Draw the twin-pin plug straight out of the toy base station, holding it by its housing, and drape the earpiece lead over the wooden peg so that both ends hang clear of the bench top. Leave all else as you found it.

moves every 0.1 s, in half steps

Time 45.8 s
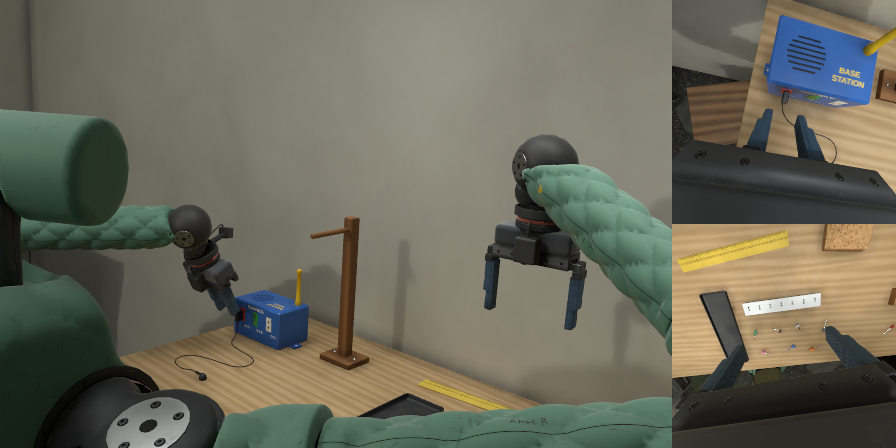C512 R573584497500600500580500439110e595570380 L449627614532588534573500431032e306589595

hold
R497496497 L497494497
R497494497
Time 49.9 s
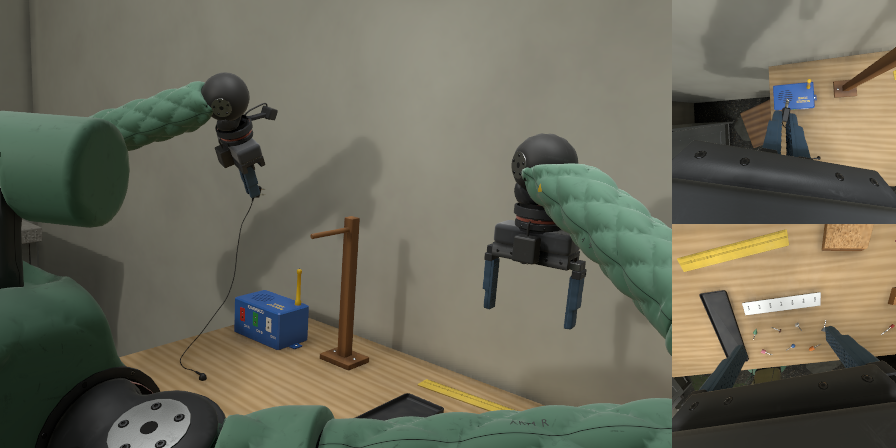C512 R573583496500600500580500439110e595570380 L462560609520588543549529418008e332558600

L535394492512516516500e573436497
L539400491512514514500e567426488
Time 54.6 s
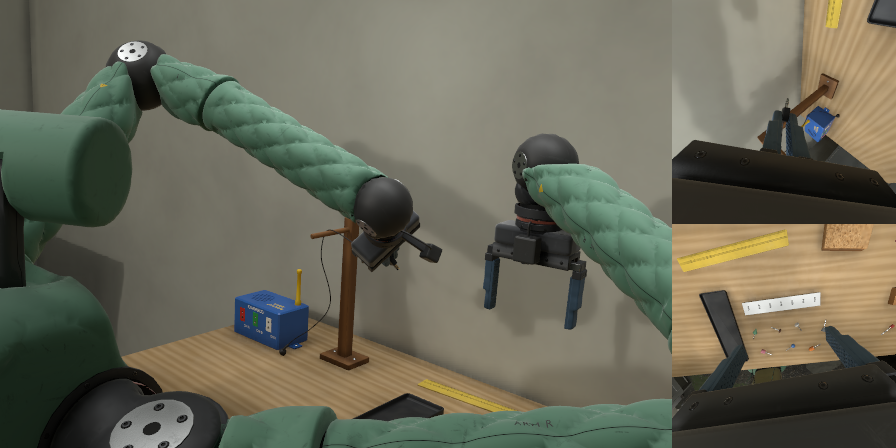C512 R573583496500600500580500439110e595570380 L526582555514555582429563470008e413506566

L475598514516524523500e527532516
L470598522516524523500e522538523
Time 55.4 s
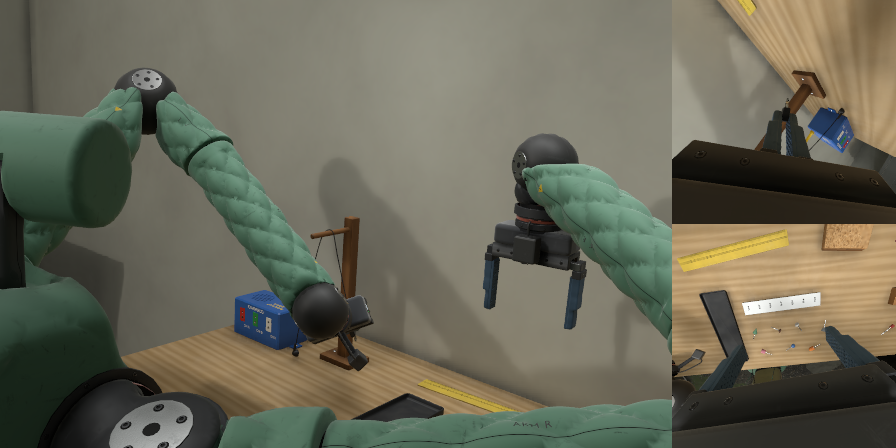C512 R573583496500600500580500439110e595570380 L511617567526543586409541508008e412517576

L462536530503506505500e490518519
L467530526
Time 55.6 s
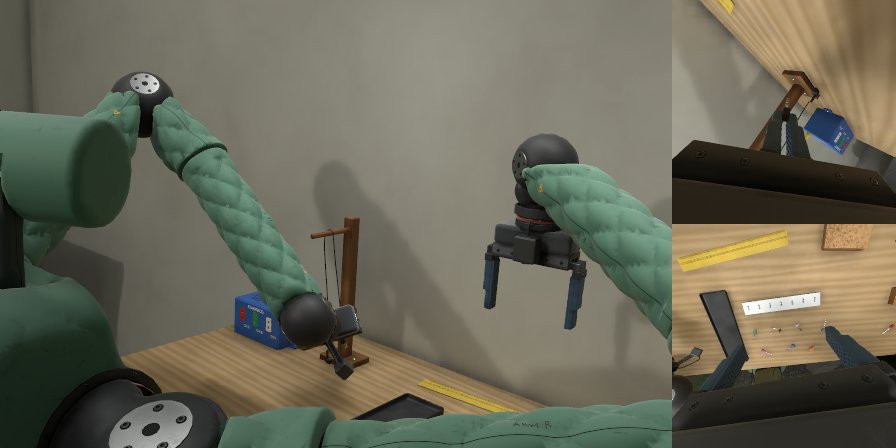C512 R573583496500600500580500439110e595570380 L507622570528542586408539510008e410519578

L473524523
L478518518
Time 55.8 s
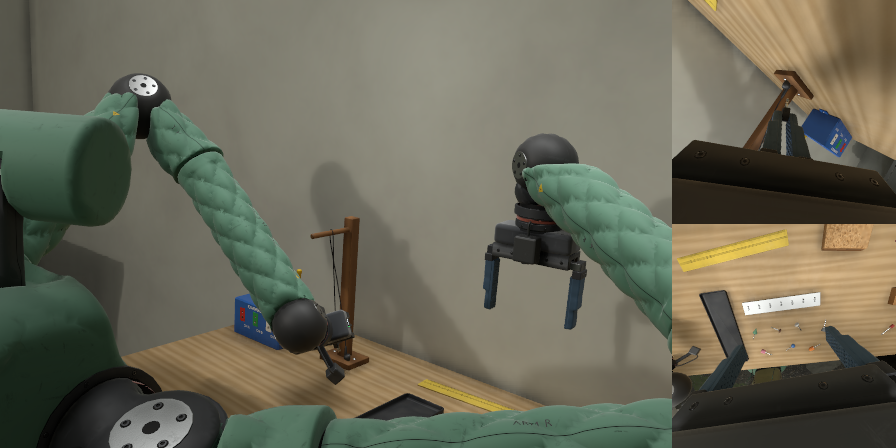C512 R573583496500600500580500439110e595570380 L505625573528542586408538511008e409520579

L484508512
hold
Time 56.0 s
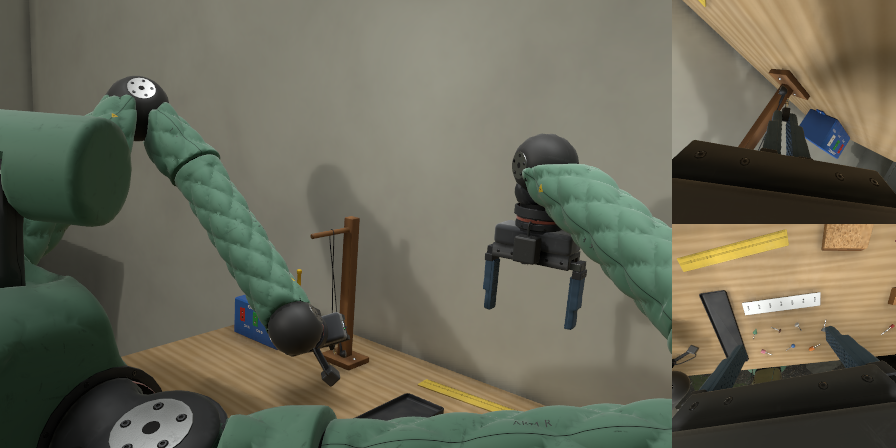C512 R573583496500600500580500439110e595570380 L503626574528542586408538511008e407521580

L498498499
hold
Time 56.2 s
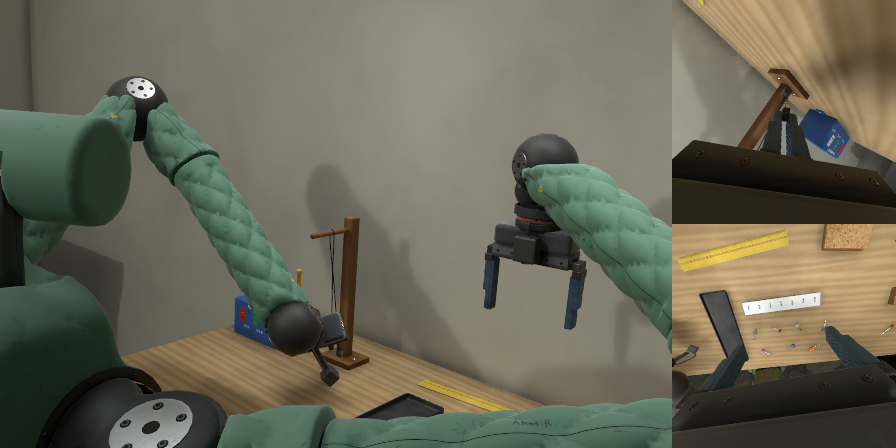C512 R573583496500600500580500439110e595570380 L503626574528542586408538511008e407521580

hold
hold
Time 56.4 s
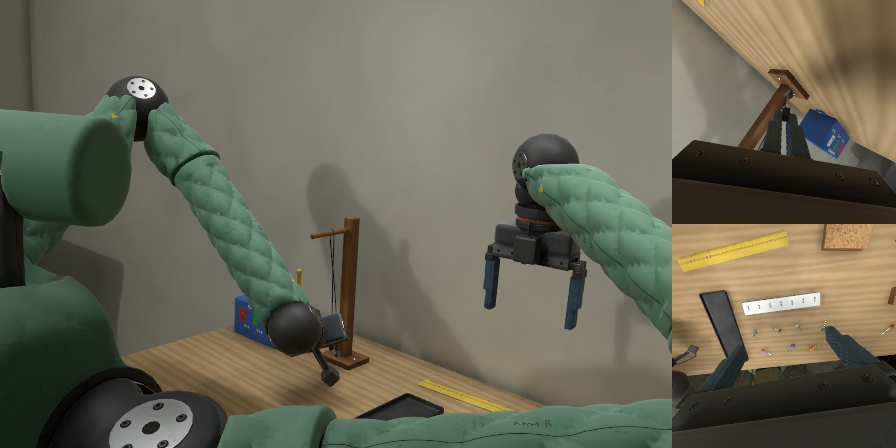C512 R573583496500600500580500439110e595570380 L503626574528542586408538511008e407521580

L496498501
hold
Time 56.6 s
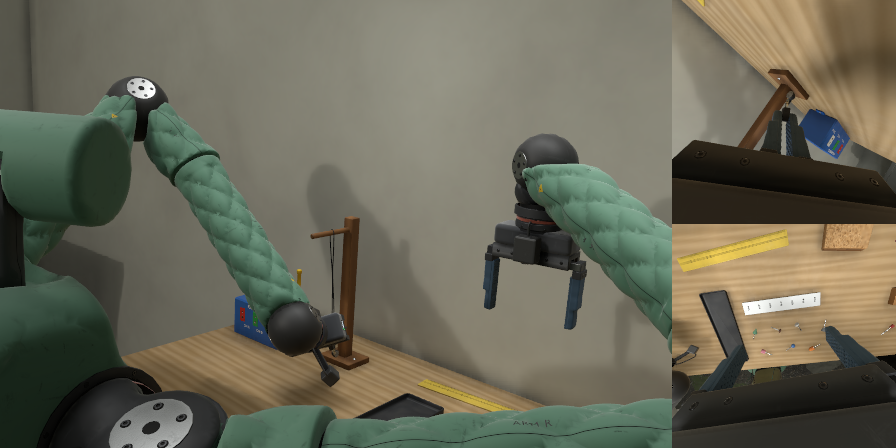C512 R573583496500600500580500439110e595570380 L503626574528542586408538511008e407521580

hold
hold
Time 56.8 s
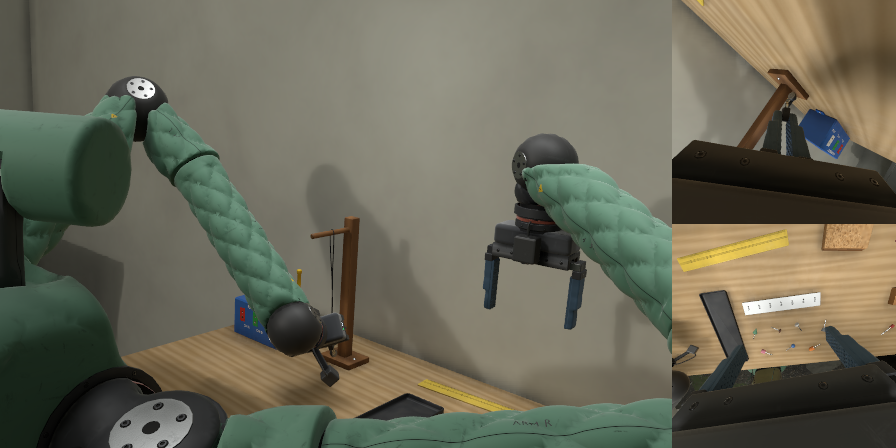C512 R573583496500600500580500439110e595570380 L503626575528542586408538511008e407521580

hold
hold
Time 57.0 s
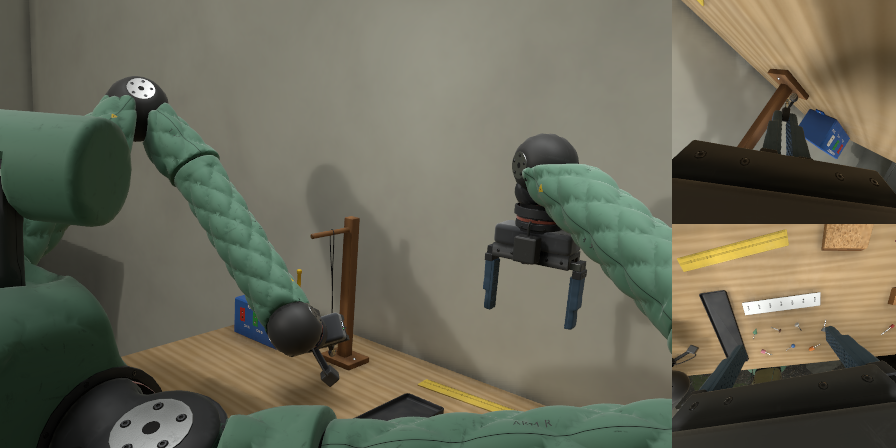C512 R573583496500600500580500439110e595570380 L503626575528542586408538511008e407521580

hold
hold
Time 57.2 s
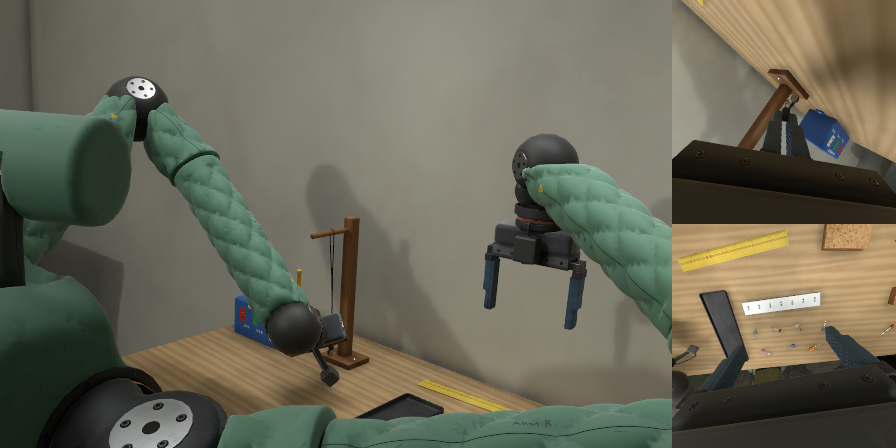C512 R573583496500600500580500439110e595570380 L503626574528542586408538511008e407521580

hold
hold
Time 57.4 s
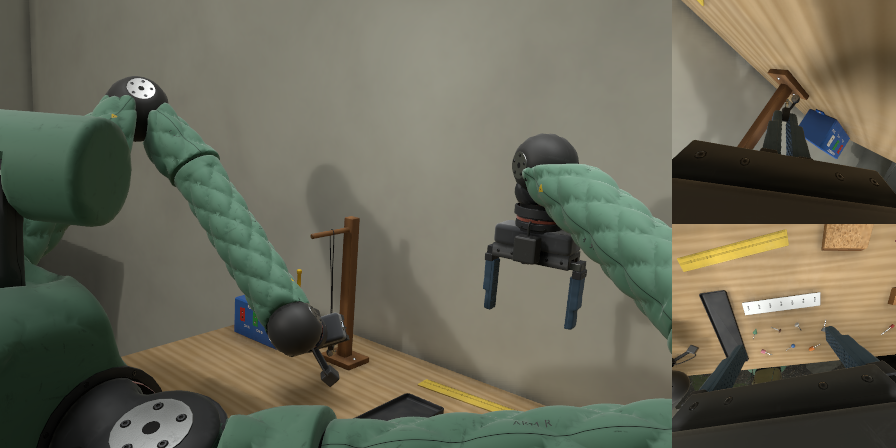C512 R573583496500600500580500439110e595570380 L503626574528542586408538511008e407521580

hold
hold
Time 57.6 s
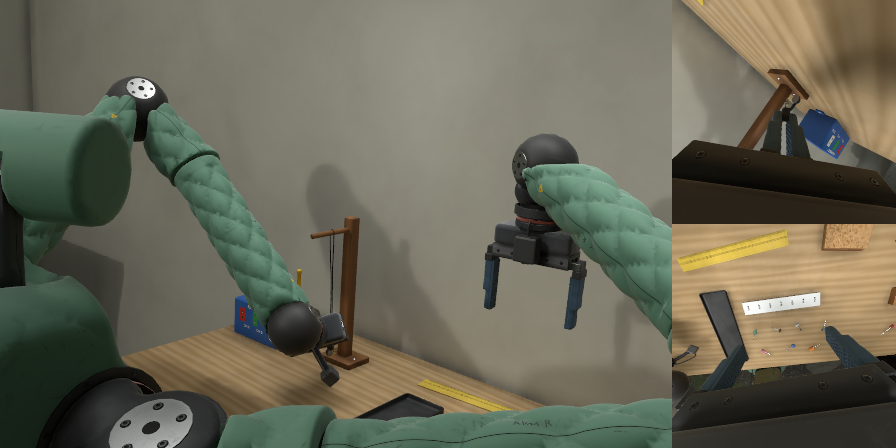C512 R573583496500600500580500439110e595570380 L503626574528542586408538511008e407521580

hold
hold
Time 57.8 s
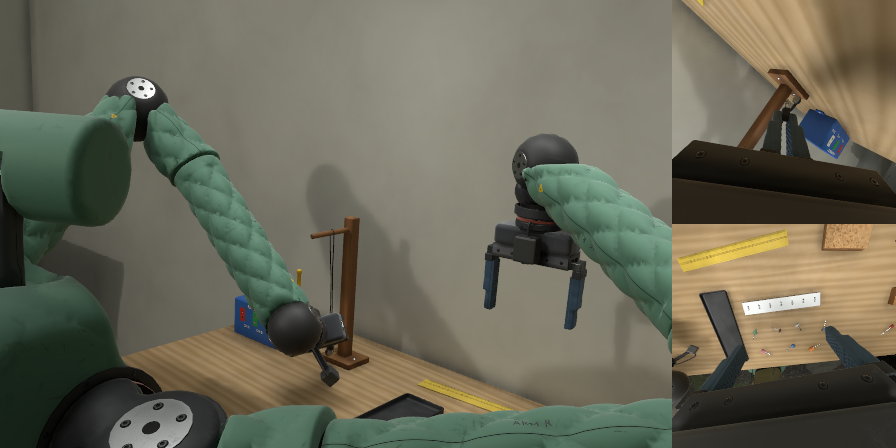C512 R573583496500600500580500439110e595570380 L503626574528542586408538511008e407521580

hold
hold
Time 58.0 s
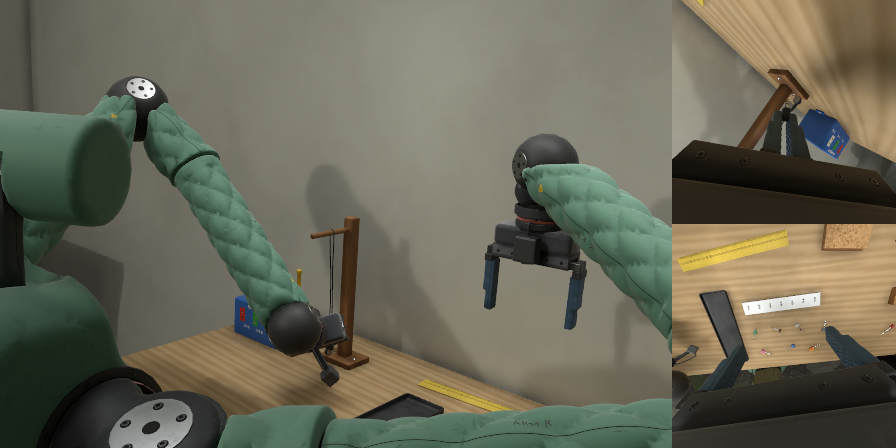C512 R573583496500600500580500439110e595570380 L503626575528542586408538511008e407521580

hold
hold
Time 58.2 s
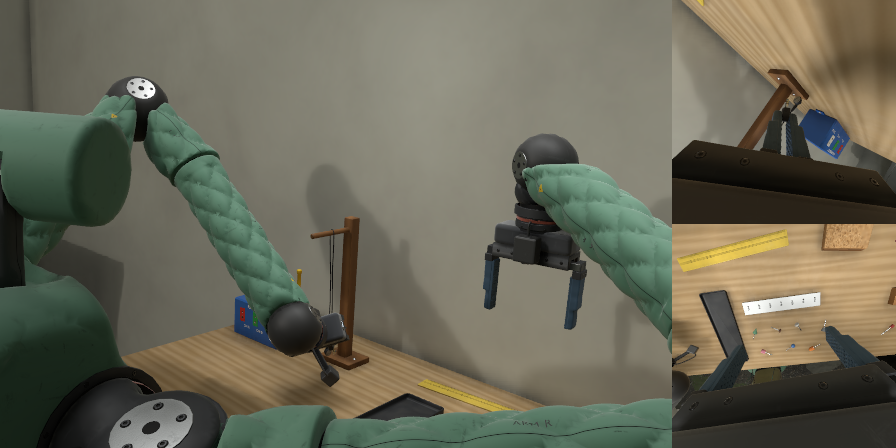C512 R573583496500600500580500439110e595570380 L503626574528542586408538511008e407521580

hold
hold
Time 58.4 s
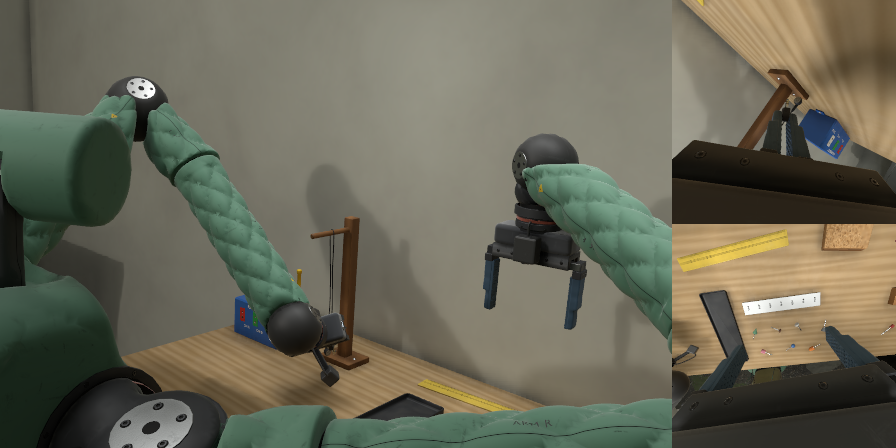C512 R573583496500600500580500439110e595570380 L503626574528542586408538511008e407521580

hold
hold
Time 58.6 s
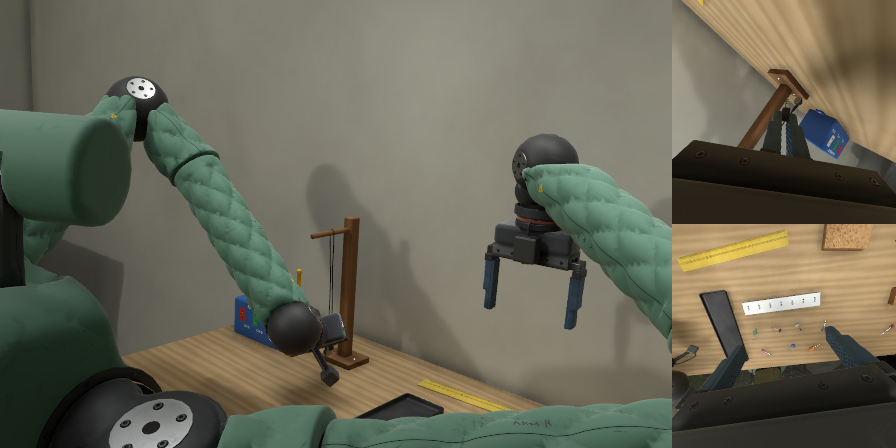C512 R573583496500600500580500439110e595570380 L503626575528542586408538511008e407521580

L498498500500500500528
hold
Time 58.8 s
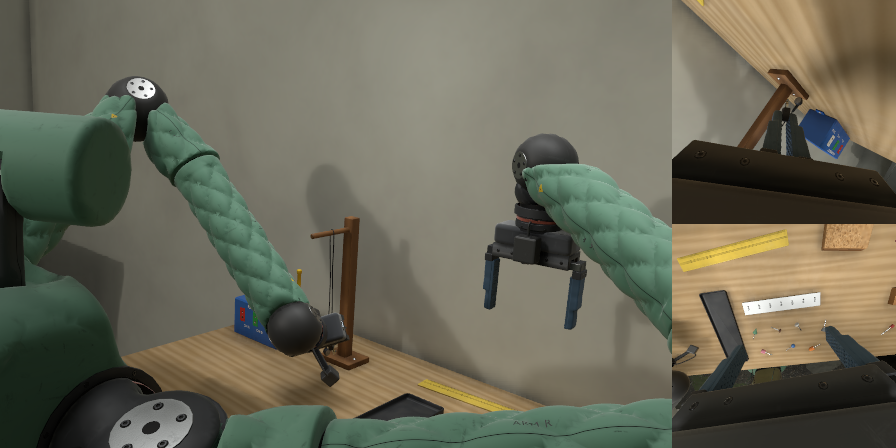C512 R573583496500600500580500439110e595570380 L503626575528542586408538511008e407521580

hold
hold
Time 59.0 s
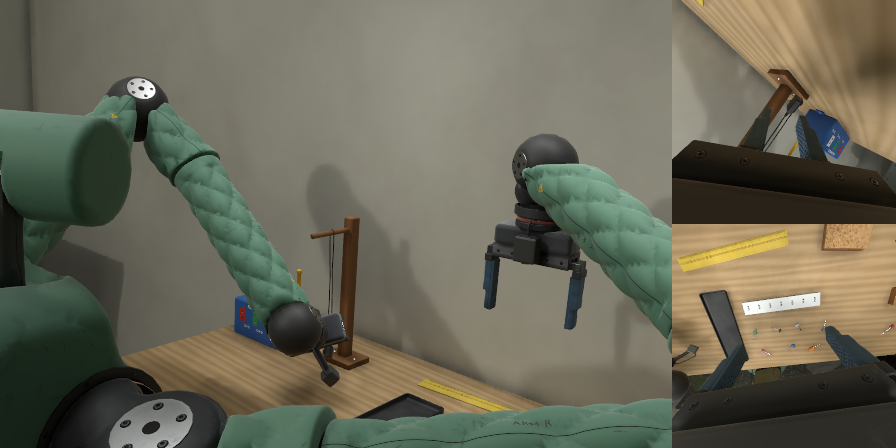C512 R573583496500600500580500439110e595570380 L503626575528542586408538511036e407521581

L494494493500500500523
L488484476
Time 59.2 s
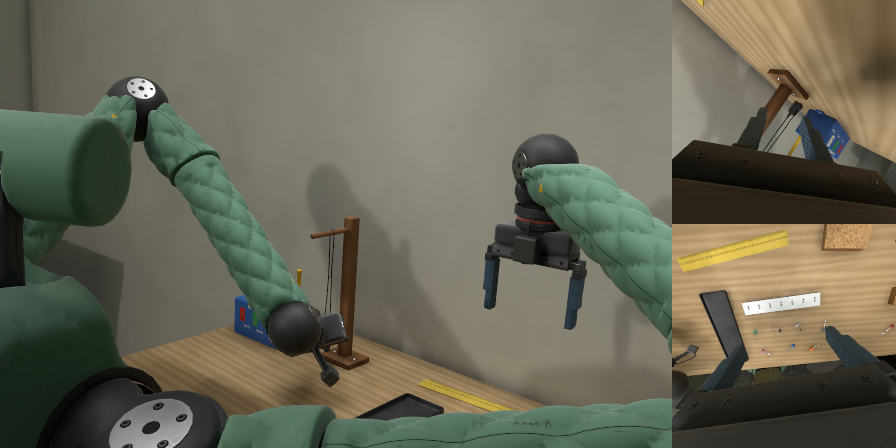C512 R573583496500600500580500439110e595570380 L503626574528543586408538511057e407521580

L484468459500500500525
L481452445
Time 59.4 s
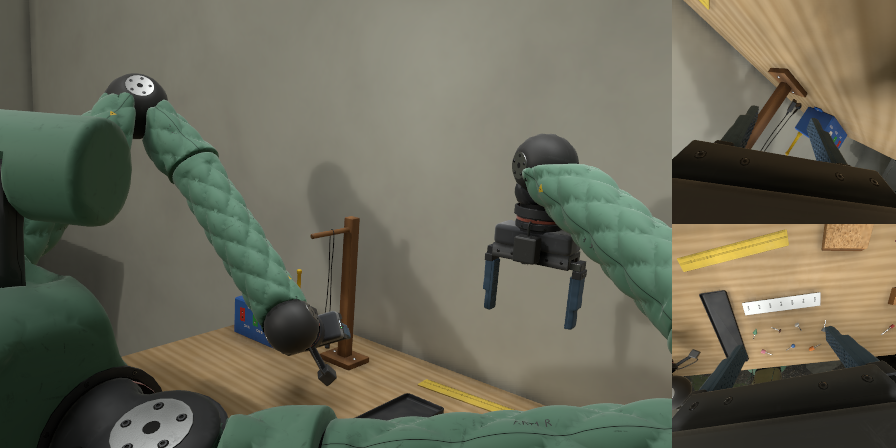C512 R573583496500600500580500439110e595570380 L501623570528543586408538511080e407519579

L482440441500500500521e499464471
L481432445e494460468
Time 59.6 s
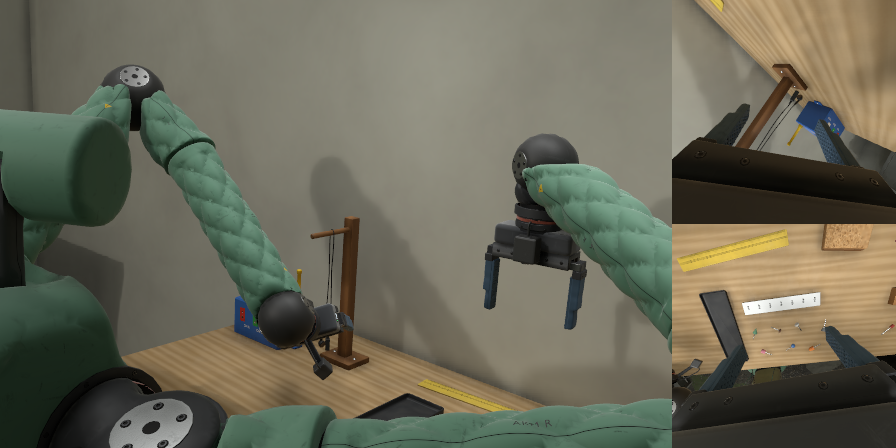C512 R573583496500600500580500439110e595570380 L499618564528543586408538511101e406514576

L485436454500498500509e490466476
L488446468e490476484
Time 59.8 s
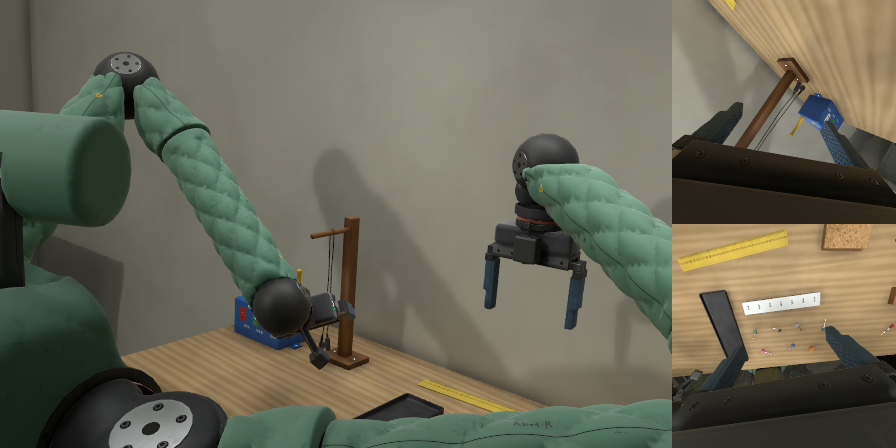C512 R573583496500600500580500439110e595570380 L498612560528542586408538511109e404510573

L491464482e493486489
L494478491e499494496
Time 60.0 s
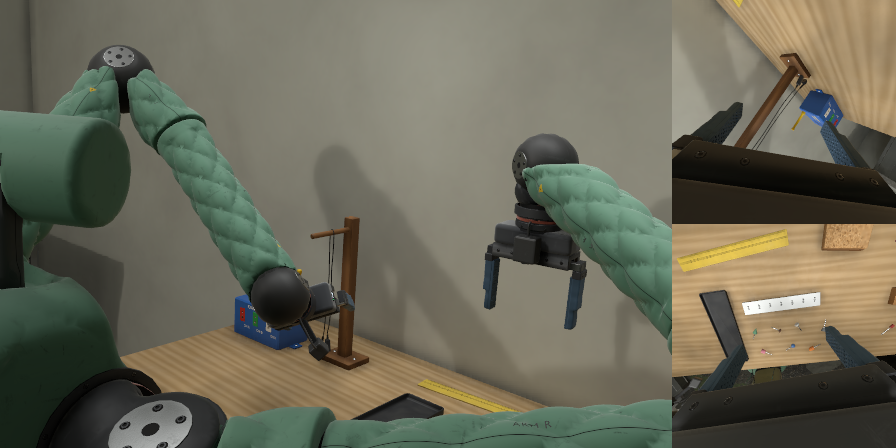C512 R573583496500600500580500439110e595570380 L497607556527543586408538510110e403507571

hold
hold
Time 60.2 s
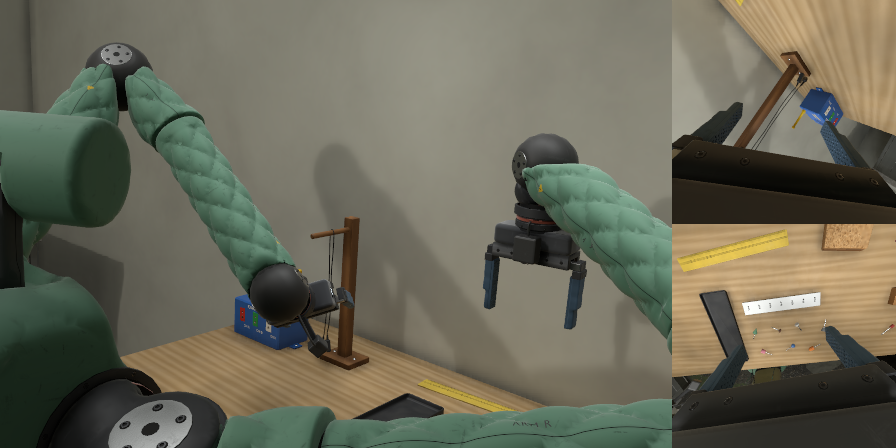C512 R573583496500600500580500439110e595570380 L497606556527543586408538510110e402507571

hold
hold
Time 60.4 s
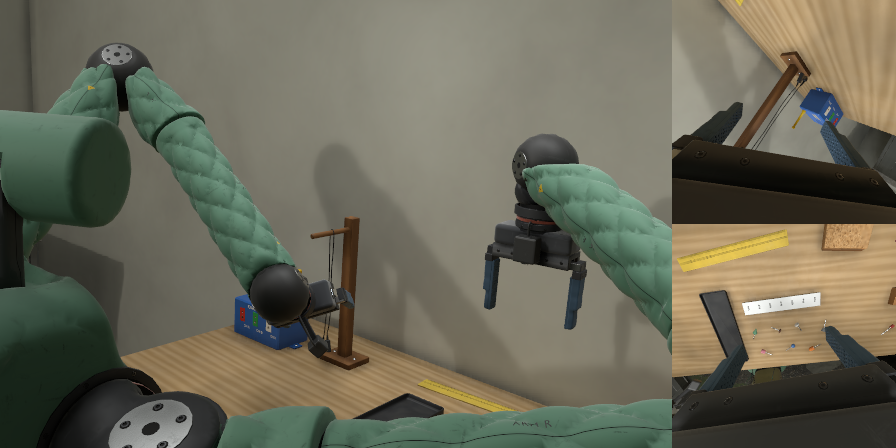C512 R573583496500600500580500439110e595570380 L497606556527543586408538510110e402507571

hold
hold
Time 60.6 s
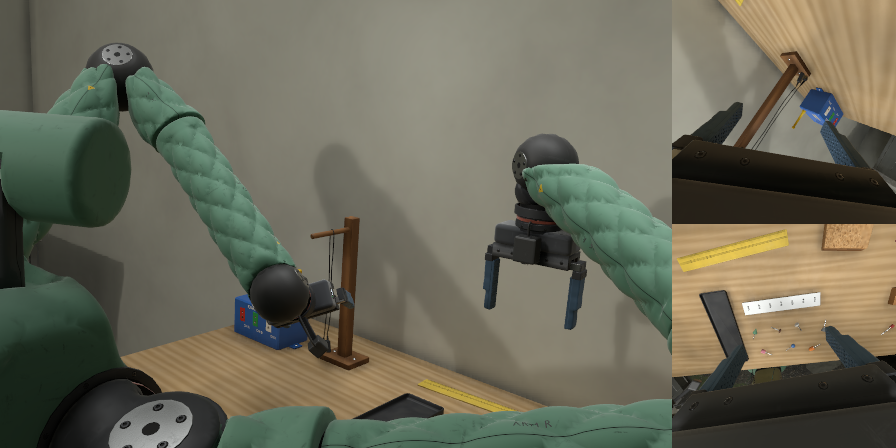C512 R573583496500600500580500439110e595570380 L497606556527543586408538510110e402507571

hold
hold
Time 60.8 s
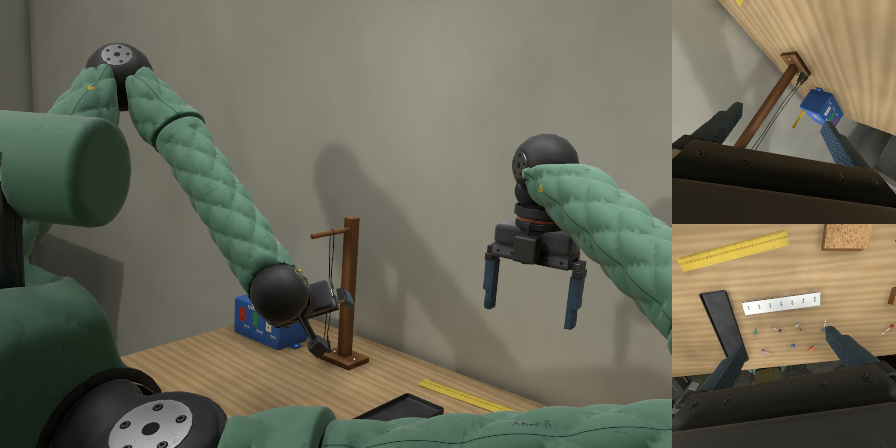C512 R573583496500600500580500439110e595570380 L497606556527543586408538510110e402507571

hold
hold
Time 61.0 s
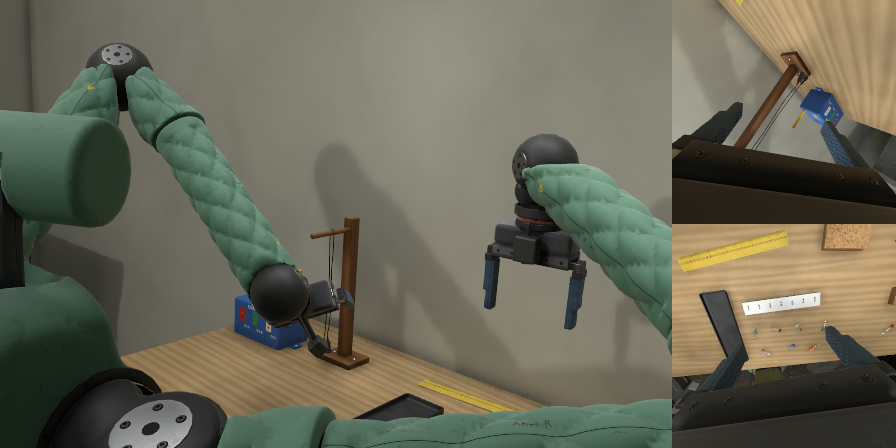C512 R573583496500600500580500439110e595570380 L497606556527543586408538510110e402507571

hold
hold
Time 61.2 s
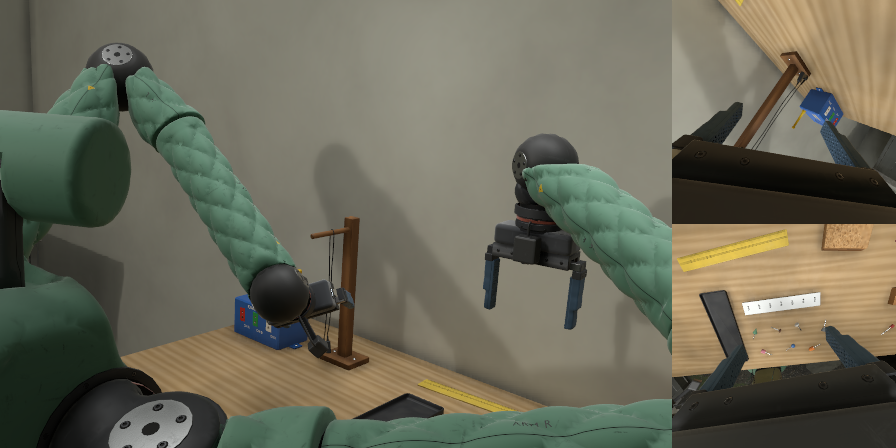C512 R573583496500600500580500439110e595570380 L497606556527543586408538510110e402507571

hold
hold
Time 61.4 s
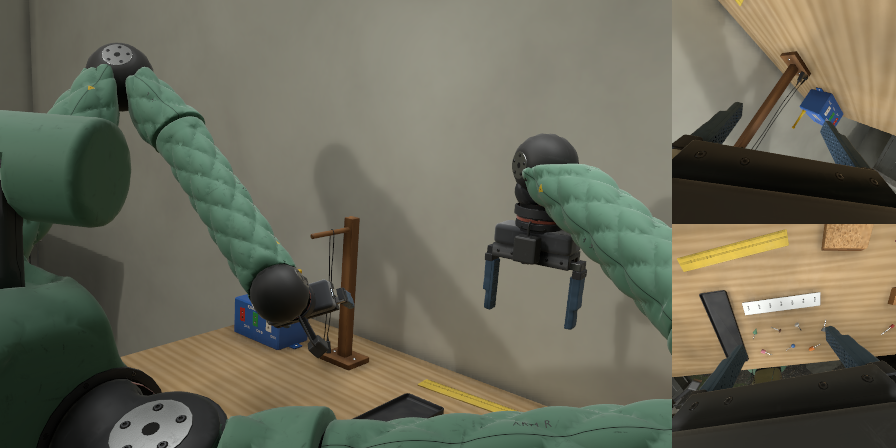C512 R573583496500600500580500439110e595570380 L497606556527543586408538510110e403507571

hold
hold
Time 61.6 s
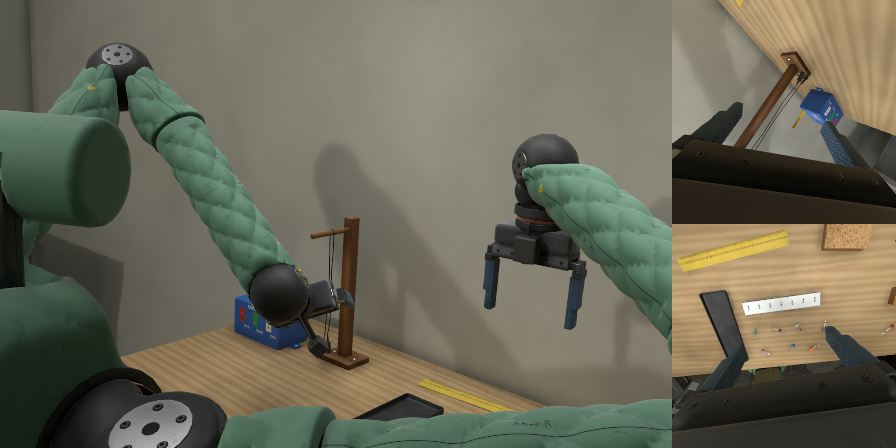C512 R573583496500600500580500439110e595570380 L497606556527543586408538510110e403507571

done
